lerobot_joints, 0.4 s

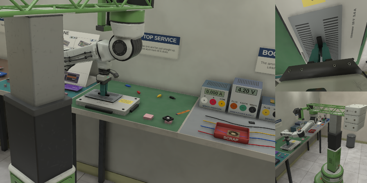R joints -106 72 97 92 -71 -84 -95, 596 385 47, 0 0 -100, -96 -29 0, 13. Torso joints 519. Base. Camera -597 -801 696, 74 58 -35, 63 -77 6
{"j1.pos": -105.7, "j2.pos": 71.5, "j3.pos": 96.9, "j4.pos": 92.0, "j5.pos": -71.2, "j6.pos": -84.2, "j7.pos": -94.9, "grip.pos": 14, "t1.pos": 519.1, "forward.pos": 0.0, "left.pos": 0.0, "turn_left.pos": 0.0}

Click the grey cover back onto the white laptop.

{"j1.pos": -106.3, "j2.pos": 70.6, "j3.pos": 97.1, "j4.pos": 91.7, "j5.pos": -70.7, "j6.pos": -83.4, "j7.pos": -94.7, "grip.pos": 0, "t1.pos": 519.1, "forward.pos": 0.2, "left.pos": -0.1, "turn_left.pos": 0.0}
